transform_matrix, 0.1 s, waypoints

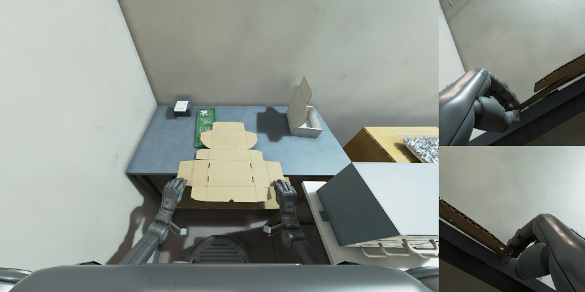R 380 -273 7, 94 4 -35, 35 2 94, 0, tips 15 39 124, 21 53 125, 4 54 125, -13 51 122, -27 51 109. L 386 169 7, 89 -31 -34, -32 10 -94, 0, tips 15 -39 124, 21 -54 125, 4 -54 125, -13 -52 122, -28 -52 109. Base. Head 0 50. Camera 66 -1 664, 64 0 -77, 0 -100 0
right matrix: -0.040 0.346 0.937 0.380 0.999 0.017 0.036 -0.273 -0.003 0.938 -0.346 0.007; gripper: 0.000; thumb: 0.015 0.039 0.124; index: 0.021 0.053 0.125; middle: 0.004 0.054 0.125; ring: -0.013 0.051 0.122; little: -0.027 0.051 0.109
left matrix: -0.319 -0.323 0.891 0.386 -0.948 0.095 -0.305 0.169 0.014 -0.942 -0.336 0.007; gripper: 0.000; thumb: 0.015 -0.039 0.124; index: 0.021 -0.054 0.125; middle: 0.004 -0.054 0.125; ring: -0.013 -0.052 0.122; little: -0.028 -0.052 0.109
base: 0.000 0.000 0.000
head: 0.000 0.872

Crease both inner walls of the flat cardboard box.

right matrix: -0.039 0.553 0.832 0.388 0.999 0.016 0.037 -0.273 0.007 0.833 -0.554 0.040; thumb: 0.017 0.053 0.118; index: 0.020 0.045 0.122; middle: 0.004 0.050 0.123; ring: -0.012 0.048 0.120
left matrix: -0.309 -0.534 0.787 0.393 -0.948 0.108 -0.300 0.169 0.076 -0.838 -0.540 0.040; thumb: 0.017 -0.056 0.117; index: 0.021 -0.045 0.121; middle: 0.004 -0.051 0.123; ring: -0.012 -0.049 0.121; little: -0.028 -0.051 0.109
base: 0.001 0.000 0.000
head: -0.006 0.872
